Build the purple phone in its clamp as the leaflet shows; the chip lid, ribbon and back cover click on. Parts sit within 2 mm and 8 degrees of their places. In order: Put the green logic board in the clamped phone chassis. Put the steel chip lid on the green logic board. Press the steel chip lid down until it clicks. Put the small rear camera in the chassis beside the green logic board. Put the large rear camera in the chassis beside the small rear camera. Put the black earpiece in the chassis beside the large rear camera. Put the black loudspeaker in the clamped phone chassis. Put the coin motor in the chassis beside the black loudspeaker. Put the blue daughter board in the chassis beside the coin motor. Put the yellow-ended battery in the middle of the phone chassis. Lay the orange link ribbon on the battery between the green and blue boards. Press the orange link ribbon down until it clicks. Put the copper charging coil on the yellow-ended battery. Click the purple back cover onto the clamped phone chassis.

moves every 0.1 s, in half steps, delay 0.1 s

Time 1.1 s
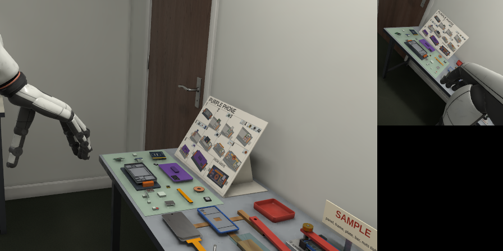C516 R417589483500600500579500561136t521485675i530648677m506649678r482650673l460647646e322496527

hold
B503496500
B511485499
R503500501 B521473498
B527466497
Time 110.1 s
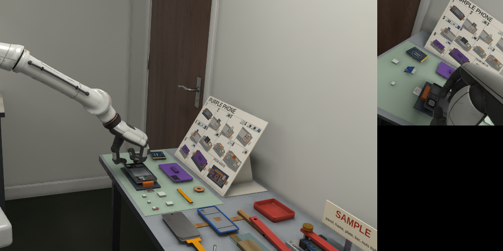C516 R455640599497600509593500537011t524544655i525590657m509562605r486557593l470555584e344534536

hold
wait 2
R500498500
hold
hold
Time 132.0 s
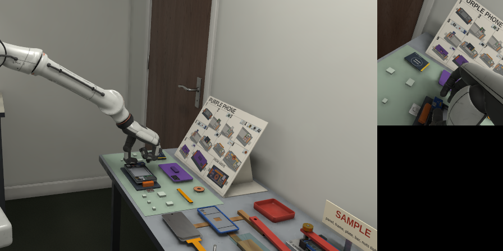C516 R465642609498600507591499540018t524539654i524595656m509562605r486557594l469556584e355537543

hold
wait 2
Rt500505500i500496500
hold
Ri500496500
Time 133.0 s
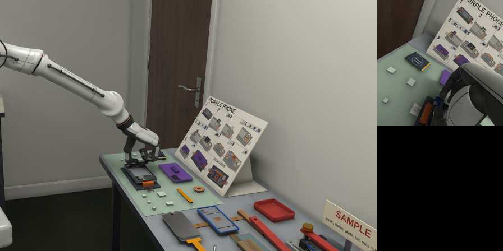C516 R465643610498600507591499540009t524544655i525589657m509561605r486557594l469556584e355537543

Rt500500499i500498498m500500499r500500499
Rt501502498i501496497m500500496r500500496l501501496
Ri501496498m500499495
Rt501504499i501496499m500500495r500500496l501501496
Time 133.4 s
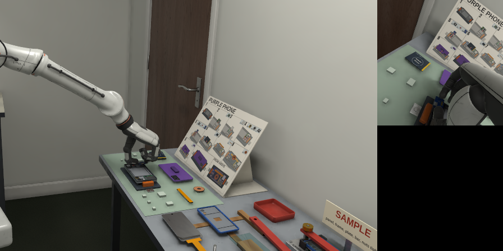C516 R465643610498600507591499540009t524544654i525588656m509562603r486557591l470556582e355537543

Rm500500495r500500496l501501497
R499496498m500500496r500500496l500501497
R499494498m500500496r500501496l500501497
R500492500m500500496r500501496l500501497
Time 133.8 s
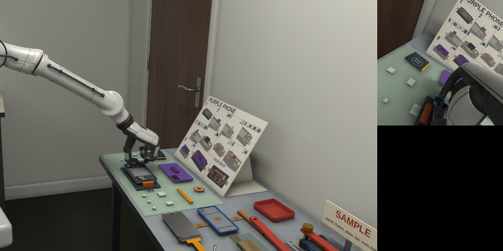C516 R465643610498600507591499540009t525544655i525587656m509561597r486557586l470558578e355537543

R498490501
R497488499i500497499m500501497r499501497l500500498
R499484498
R499482498m500502499r499502498l500500499
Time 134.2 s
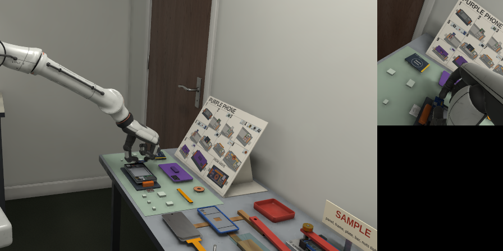C516 R465641610498600507591499540009t525544655i525587657m509562592r486558582l469558575e355537542

R499482498
R499486498
hold
hold
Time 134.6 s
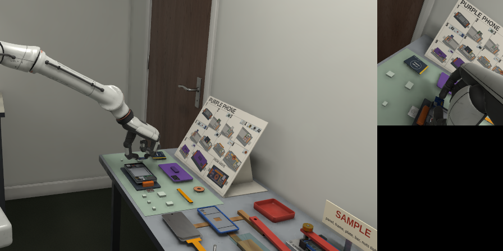C516 R465638610498600507591499540010t525544655i525587657m509564592r485560581l469558574e354536542

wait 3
R493504494503506501500
R488512488503510501500
R489518490503508501500
R495520493
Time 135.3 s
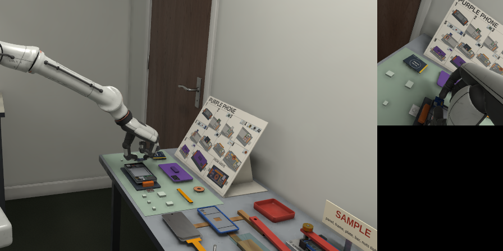C516 R464639609498600508593499538010t525544655i525587657m509564592r485560581l469558574e353536541

R498514496500502500500
hold
hold
hold
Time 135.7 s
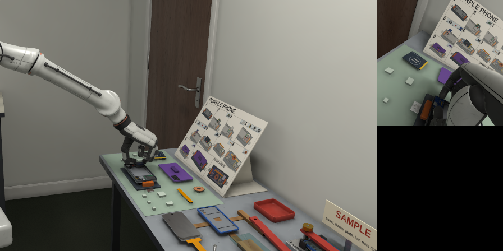C516 R463642608498600509594499535010t525544655i525587657m509564592r485560581l469558574e353536541

hold
R499500498506498504500
R501500497512496508500
hold
hold
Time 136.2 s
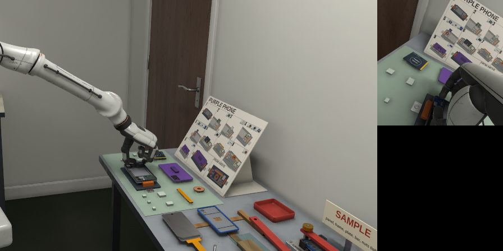C516 R463642608495599513593500536010t525544655i525587657m509564592r485560581l469558574e354536541

hold
R499498498502500499500
hold
hold
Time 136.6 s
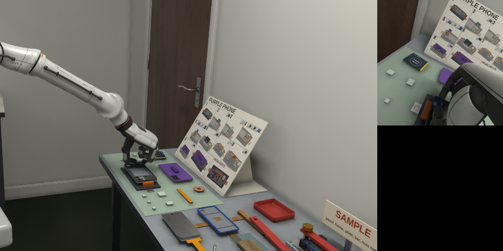C516 R463642608494599514593500537010t525544655i525587657m509564592r485560581l469558574e354536541

hold
Rt500502499i500498499
Rt501500500i500499500
Rt500499500i500501500
Rt500498500i500502500
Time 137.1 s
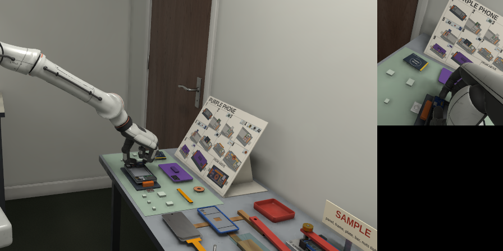C516 R463642608494599515593500537010t525544655i525587657m509564592r485560581l469558574e354536541

Rt500497500i500503500
Ri500504500m500499505r500498503l501498503
Rm500499508r500498506l501498505
Ri499502500m500499510
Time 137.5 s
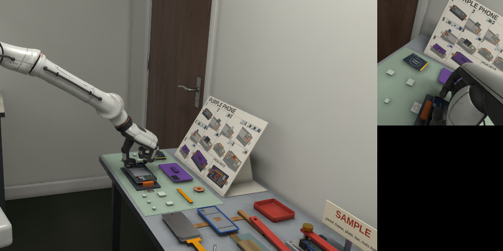C516 R463642608494599515593500537014t525541655i525591657m509563595r486558583l469557576e354536541

Rm500499507
Rm500500505r500500503l500500502
R499496498l500500502
R499490498r500500503l500500502
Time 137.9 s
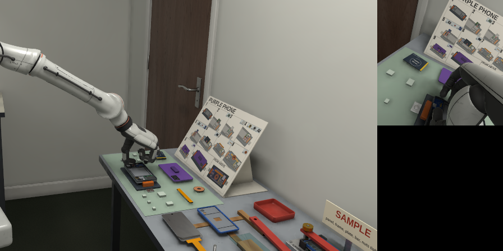C516 R463642608494599515593500537015t525541655i524593657m509562604r486558588l469556580e354536541

R500486496m500500501r500500503l501500502
R503486488r500500503l501500502
R506490480r500500503l501500502
R508492474r500499502l501500502
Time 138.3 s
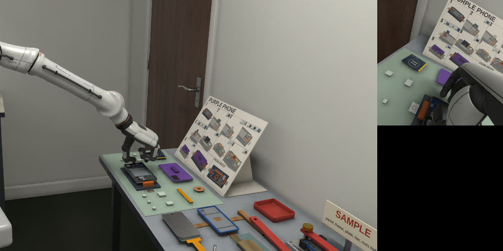C516 R464640606494599515593500537015t525541655i524593657m509562605r486558592l469556583e353536540

R507496477l501499502
hold
hold
hold
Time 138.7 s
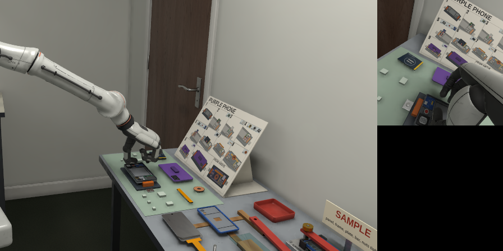C516 R465639603494599515593500537015t525541655i524593657m509562605r486557594l470555585e353536539

hold
hold
R499478498
R499460498
R499468498
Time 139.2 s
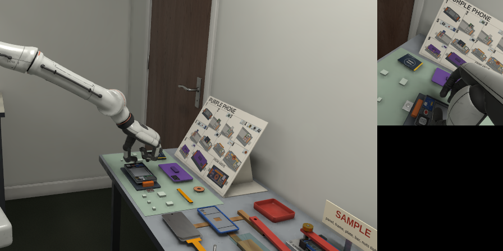C516 R465637603494599515593500537015t525541655i524593657m509562605r486557594l470555585e353536539

hold
hold
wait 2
Rt500496505i500506507m499500506
Rt499482517i500523519m498507532
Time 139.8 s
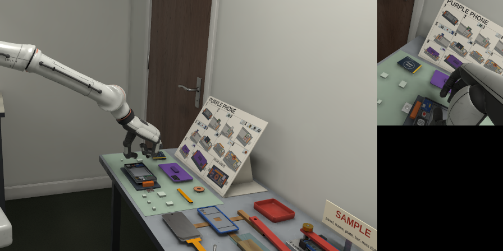C516 R465634603494599515593500537015t525541655i524593657m509562605r486557594l470555585e351535539

Rt500460521i504541520m497539561
Rt498456514i506540511m500575561
Rt498466503i505526501m502569535
Rt498484499i506511499m502546508
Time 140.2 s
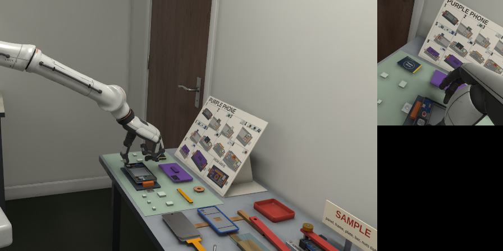C516 R465634603494599515593500537095t524502677i528636679m507601670r486557594l470555585e352536539

Rt499493499i504505499m501520500
Rt499497499
Rt499505501i501498500m500497499
R500494504t500511502i501492501m500489500
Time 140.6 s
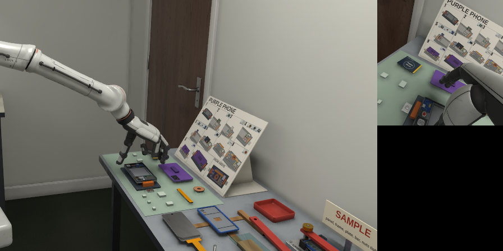C516 R465634603494599515593500537136t522485675i533648677m509649678r486557594l470555585e351535539

R501492508498500501500t500513501i500487501m500488500
R503492512t500512500i500488500m500488500
R504494514t500509500i500490500m500488500
R505492517499502498500t500510500i500490500m500488500
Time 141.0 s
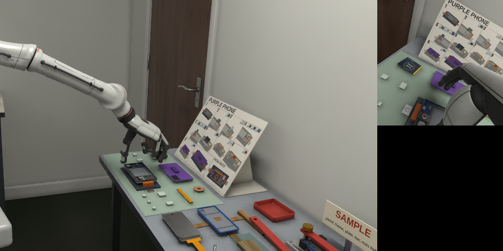C516 R466633604494599514593501537113t522500677i533634679m509635678r486557594l470555585e352536539

R506492519t500511500i500489500m500488500
R505492522497502499500t500510500i500490500m500488500
R506494524497502499500t500509500i500490500m500488500
R508492529497502497500t500509500i500489500m500488500
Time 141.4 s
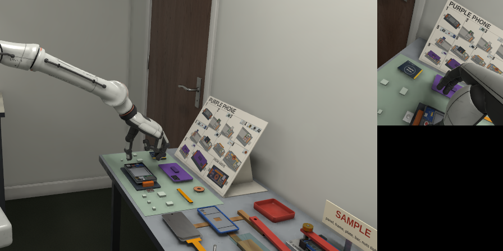C516 R467632609495599513594501535086t522513677i533620678m508619678r486557594l470555585e354536541

R508492529t500509500i500489500m500488500
R510492533497502499500t500509500i500488500m501495500
R511492535497502497500t500510500i500494500m501495500
R512492536497502497500t500499500i500499500m500499500
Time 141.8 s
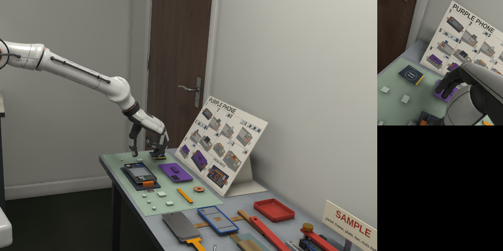C516 R470631615496599510594501534060t521524677i533606678m509605678r486557594l470555585e357538544

R512492536497504497500t500509498i500494498m500492498r500500498l500501498
R512492536497504497500t500502500i500497500m500498500r500501500l500501500
R510494537497502499500t500503500i500499500m500499500
R511494535497502499500t501517497i499492499m499493498r500500498l500500498
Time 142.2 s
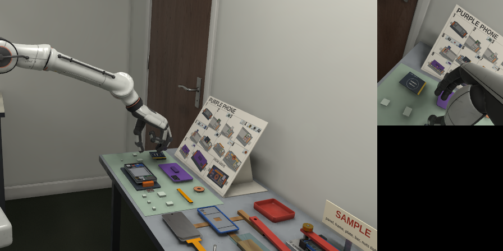C516 R472630622497600508595500532048t522530676i533600677m509599677r486557593l470556584e361540549

R509496531497502497500t500501500i500501500m500501500r500499500l500499500
R508496529497502497500i500502500
R508496529
R510496528499502498500
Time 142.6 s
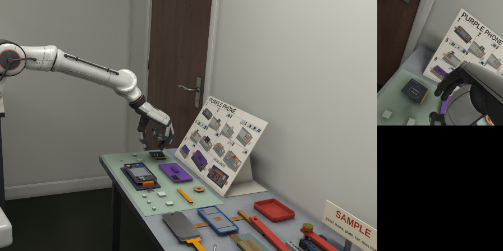C516 R475629631498600504595500530043t522535676i533600678m509599677r486557593l469555584e364542554

R509496525497502499500
R506498524497502499500
R507498521499502498500
R506498519499502498500
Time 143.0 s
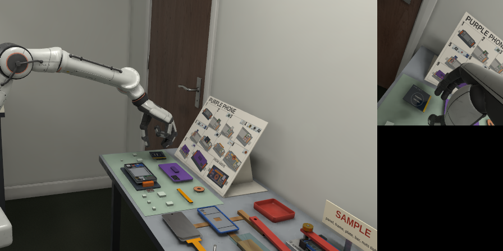C516 R477628636499600503596500529047t521532677i533600678m509601677r486556594l469555584e368545558

R504498520499502498500
R505500517497500499500
R504500514
R503500512499500498500
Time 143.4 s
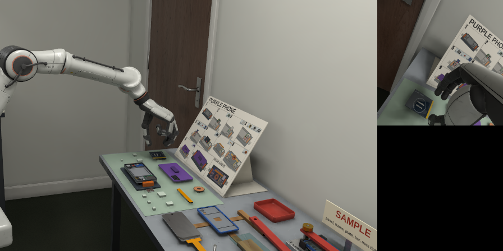C516 R478629641500600501596500528047t521532677i533600678m509601677r486556594l469555584e370547561

R505500511499502498500
R504500509
R501502508
R500502504
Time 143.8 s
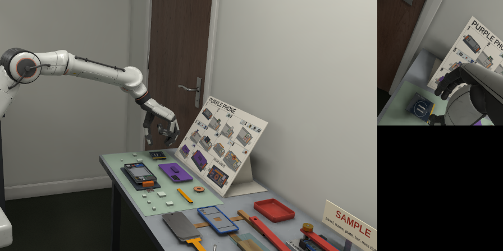C516 R480629644500600500596500527047t521532677i533600678m509601677r486556594l469555584e371549564

R501502502
R500510500
R499518498
R499522498
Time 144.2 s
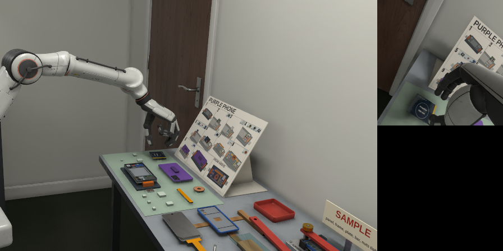C516 R480630645500600500596500527047t521532677i533600678m509601677r486556594l469555584e372550564

R499520498
R499522498
R499522498
R499512498
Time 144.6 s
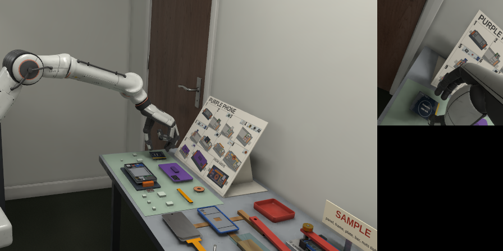C516 R480636645500600500596500527047t521532677i533600678m509601677r486556594l469555584e373550565

hold
hold
hold
hold
R494506511
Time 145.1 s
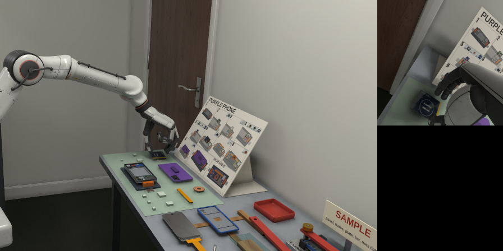C516 R480637645500600500596500527047t521532677i533600678m509601677r486556594l469555584e373550565

R491516524
R492520521
R498516510
R499510503
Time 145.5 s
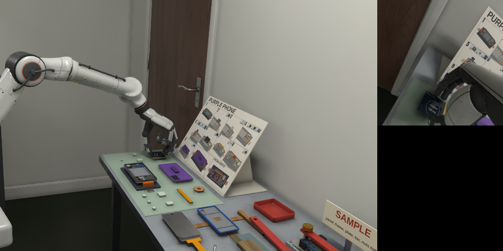C516 R479640648500600500596500527047t521532677i533600678m509601677r486556594l469555584e373552567

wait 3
Ri501500501
Rt500501500m500500501
hold
hold
Rt500502500i500497500m500499500
